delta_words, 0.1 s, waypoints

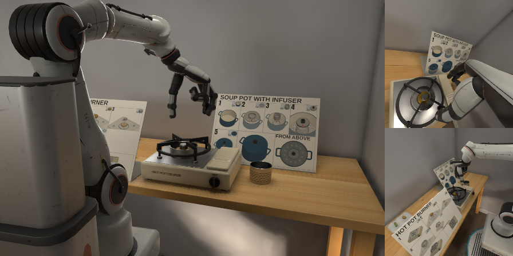R -7 206 1036, -1 100 0, 90 1 44, 110, tips 21 1 177, 33 132 178, 9 132 178, -14 57 94, -30 56 85. Base. Camera 451, 0 25 97, 100 0 0

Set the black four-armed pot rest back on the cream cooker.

done
